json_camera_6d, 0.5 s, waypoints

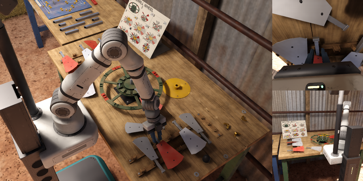R 107 247 1351, 17 85 49, 84 -39 39, 24. Base. Camera 1202, 2 -68 -73
{"arm": {"position": [0.107, 0.247, 1.351], "rotation": [-0.521, -0.346, 0.780, 0.837, -0.389, 0.386], "gripper": 0.024}, "base": [0.000, 0.000, 0.000]}

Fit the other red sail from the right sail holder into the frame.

{"arm": {"position": [0.107, 0.247, 1.352], "rotation": [-0.521, -0.346, 0.780, 0.836, -0.390, 0.386], "gripper": 0.000}, "base": [0.000, 0.000, -0.001]}
